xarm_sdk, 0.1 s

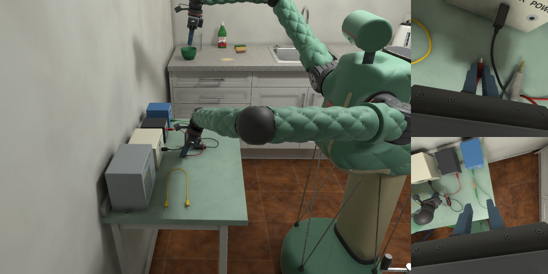R 696 -476 454, 20 -4 -98, -21 -98 0, 28. L 790 -155 17, 42 -5 -91, -12 -99 0, 11. Camera 886 1072 816, -14 -85 -50, -98 17 -2
right.set_servo_cartesian([695.9, -476.0, 453.6, 179.9, -11.8, -12.1])
right.set_gripper_position(215)
left.set_servo_cartesian([789.6, -154.8, 17.0, -179.9, -25.1, -6.9])
left.set_gripper_position(84)

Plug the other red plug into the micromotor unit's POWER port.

right.set_servo_cartesian([695.8, -476.0, 453.7, 179.9, -11.8, -12.1])
left.set_servo_cartesian([787.7, -154.5, 22.3, -179.9, -25.1, -6.9])
left.set_gripper_position(0)
